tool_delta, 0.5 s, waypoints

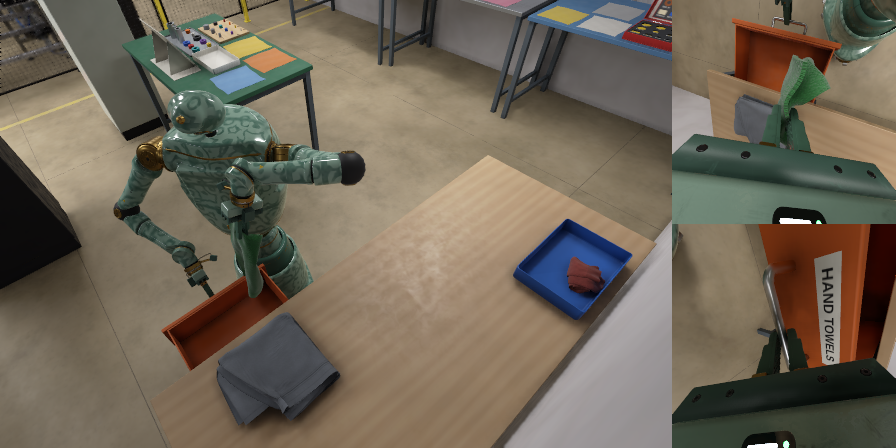R -574 1275 762, 45 71 -55, 46 -71 -54, 12. L -342 856 729, -22 96 -20, 74 30 61, 10. Base. Camera 1975, -5 75 66, 100 6 0

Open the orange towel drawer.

R500493494501501501494 L500500500500500500495 B500500500
